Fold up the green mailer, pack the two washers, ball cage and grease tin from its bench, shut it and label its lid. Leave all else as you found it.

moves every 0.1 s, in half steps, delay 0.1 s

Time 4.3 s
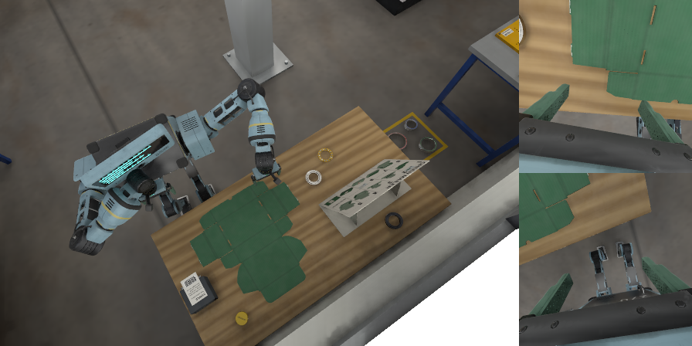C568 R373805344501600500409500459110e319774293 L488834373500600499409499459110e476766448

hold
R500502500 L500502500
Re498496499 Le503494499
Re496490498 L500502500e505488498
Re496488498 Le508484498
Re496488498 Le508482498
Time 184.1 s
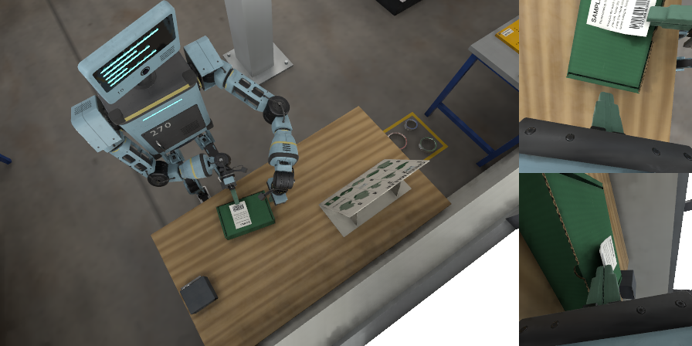C568 R454835341529534411510406467000e361817377 L492826343476597492468500595000e502769426

hold
R500500500500500500514
R500500500500500500512
hold
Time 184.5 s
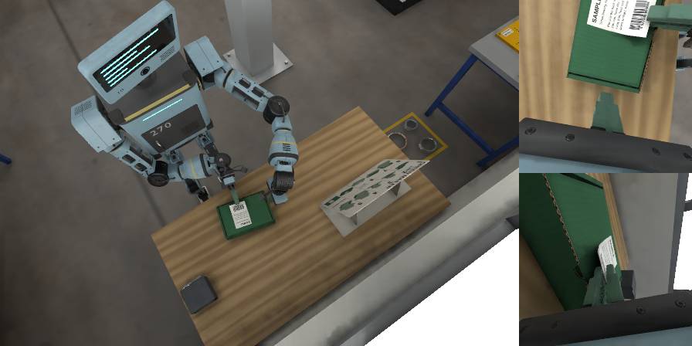C568 R454835341529534411510406467012e361817377 L492826343476597492468500595000e502769426

hold
hold
R497494510e499498493 L476500481503500495500
R493488521e499500493 L440500454505500487500
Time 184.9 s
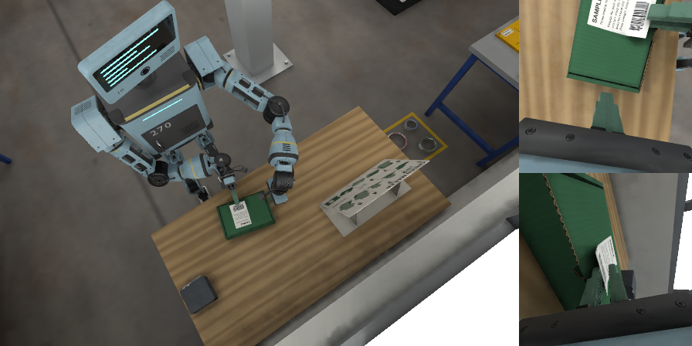C568 R454835342529534411510406467012e361817377 L492826343476597492468500595000e502769426

R487486534e496502503 L419500439505500482500
R482490547e494504506 L417500435506500480500
R486496543500482500500e465514497 L419500436508500481500
R492506528500456500500 L419510439508502481500
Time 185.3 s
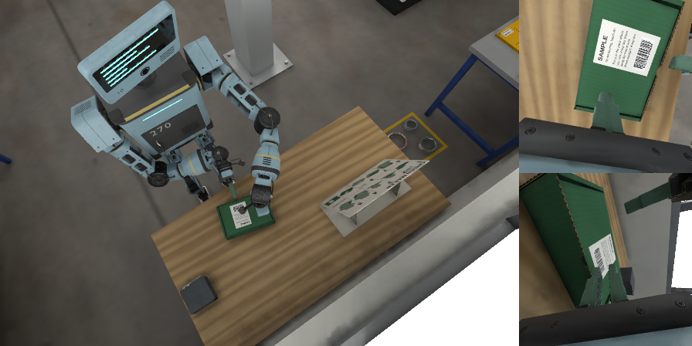C568 R451832350531534411511406467012e361818377 L474825330489599496468500595000e492767412

R493512517500444500500 L433528448504502484500
R493516517500440500500 L448554461504500488500
R498540512501450498500 L474556481
R501568503501464498500 L492536494499500497500
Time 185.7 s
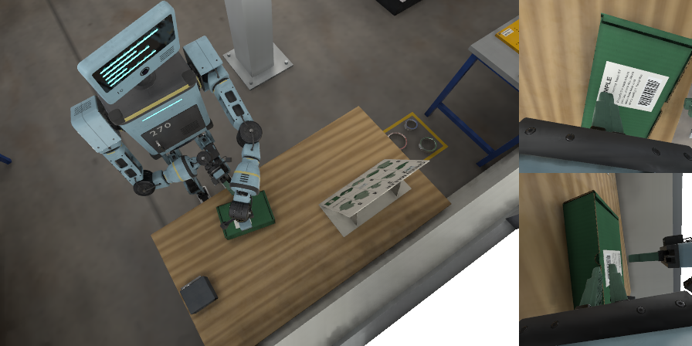C568 R449836354563535431523406474012e344820368 L461834320499600501469499595000e474768397

R504560493500478500500 L503520499
R505526487 L500518500
R504504488 L500512500
L499506502
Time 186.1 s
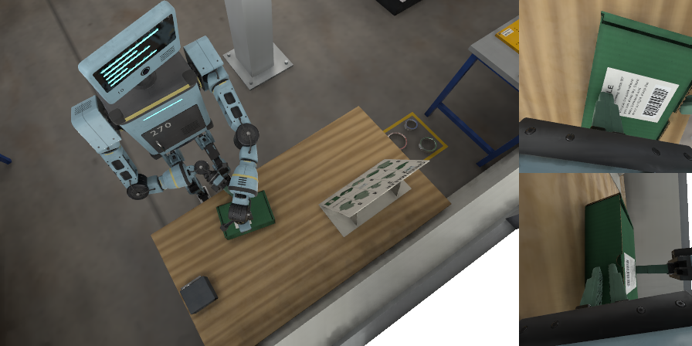C568 R450845353572534440526406478012e337819363 L461838320500600500469500595000e470771396

hold
hold
L501506503
L498510508
L494510520
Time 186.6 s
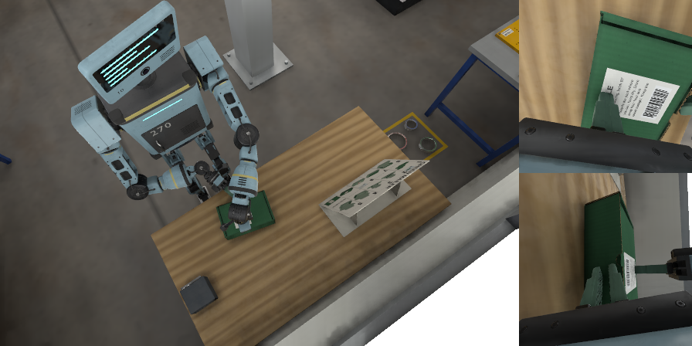C568 R450845352572535440526406478012e337819362 L460839320500600499469501595000e470771396

L490510531e532506521
L487510541e539506525
L485510549
L483510552
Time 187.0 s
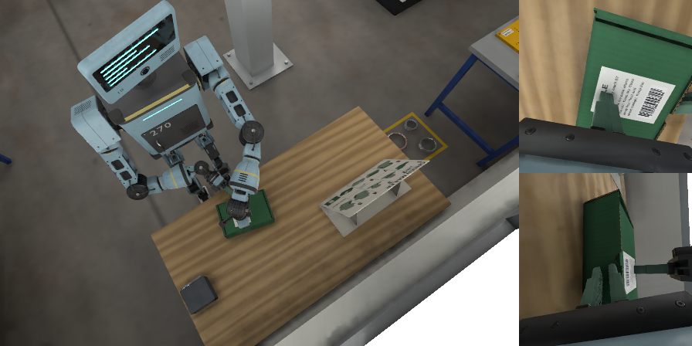C568 R450845353572535440526406477012e337819362 L458839326501600498469502595000e479772402

L481510556
L481510556
L482510554
L482510550
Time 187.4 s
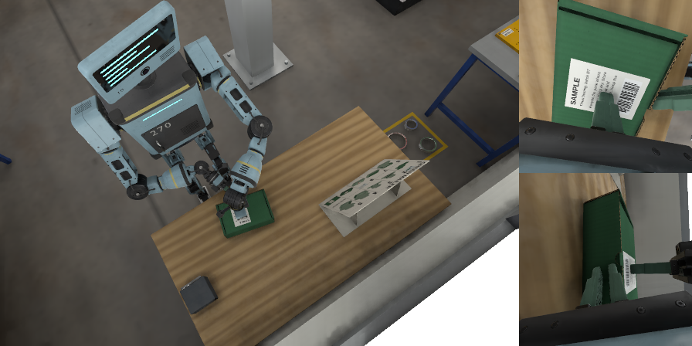C568 R450845353572535440526406477012e337819362 L455839336500600498469502595000e486774409

L485510544
L489508528
L494508515
hold
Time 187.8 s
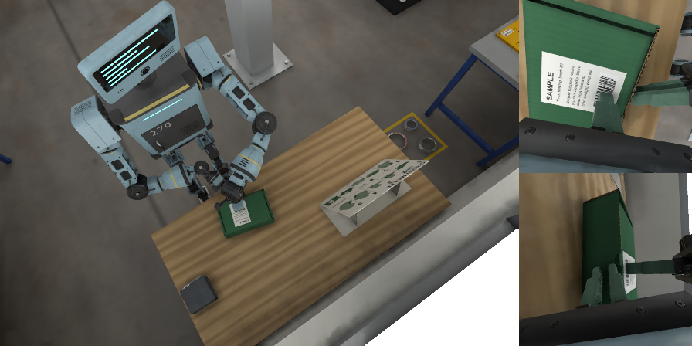C568 R450845353572535440526406477012e337819362 L453840343500600498468502595000e489775412

hold
R463482526498500499538e471502496 L511466506501500503540
R430466551 L527426505499500506540
R445474543 L557422503495500513540
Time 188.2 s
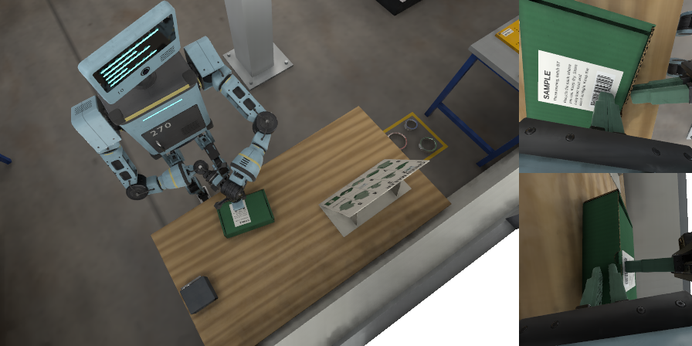C568 R447844355572534439526406478013e335819362 L454837344499600499469501595006e490774413

L581448509493500521530
L598466512493500526500e548482560
L603472512493500526500
R499500502 L601472511492500523500
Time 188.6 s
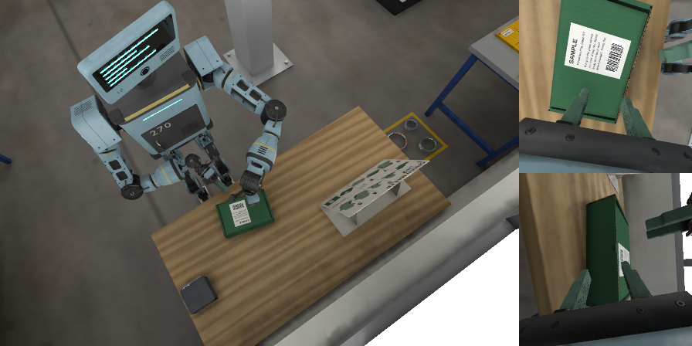C568 R440841360572534439526406478050e329820363 L470824345486599495468501595051e500769423

L591476512493500521500
L555486507495500513500
L519498503
hold
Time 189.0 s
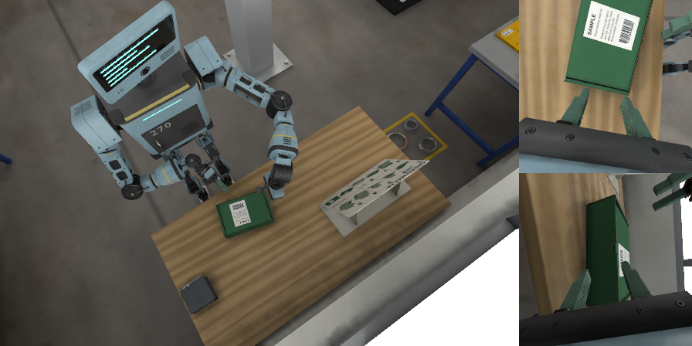C568 R440841360572534439526406478050e329820363 L489819347471595490469500595051e505767431

hold
hold
hold
hold
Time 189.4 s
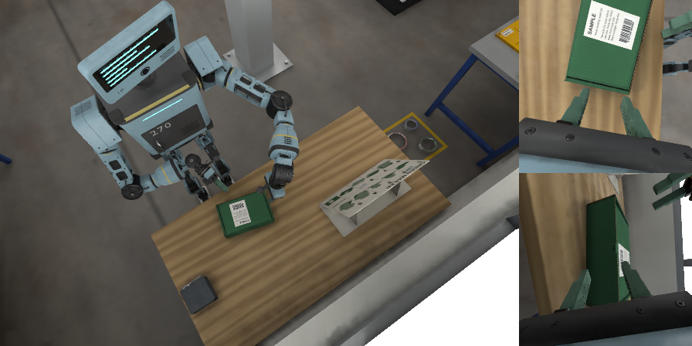C568 R440841360572534439526406478050e329820363 L489819347471595490469501595051e505767431

hold
hold
hold
hold
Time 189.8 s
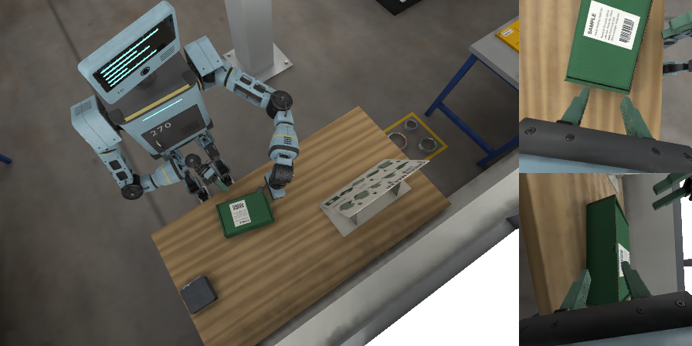C568 R440841360572534439526406478050e329820363 L489819347471595490469500595051e505767431

hold
hold
hold
hold
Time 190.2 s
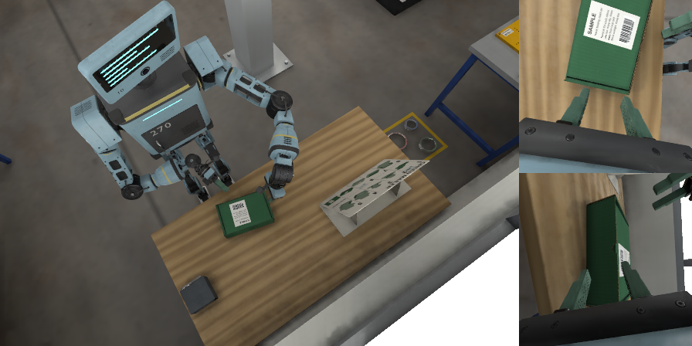C568 R440841360572534439526406478050e329820363 L489819347471595490469500595051e505767431

done
